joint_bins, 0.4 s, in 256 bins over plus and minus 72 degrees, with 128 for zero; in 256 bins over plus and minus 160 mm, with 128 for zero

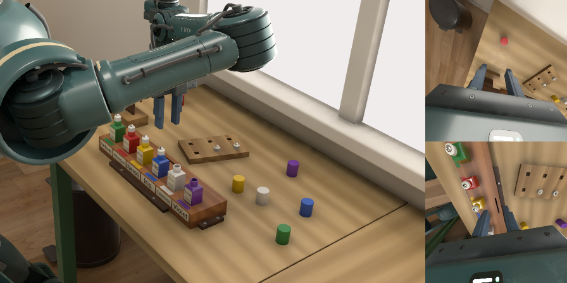R joints 108 21 -108 107 -76 75 -9, 394 -40 127, -1 0 -100, 100 1 -1, 31. L joints 105 34 -106 71 -76 87 -131, 566 229 167, 0 0 -100, 23 -97 0, 40. Torso joints 366. Base. Camera -242 -943 699, 57 66 -49, 79 -61 7

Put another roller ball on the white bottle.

115 122 125 96 124 127 104 72 128 128 128 128 128 128 128 93 128 128 128 128
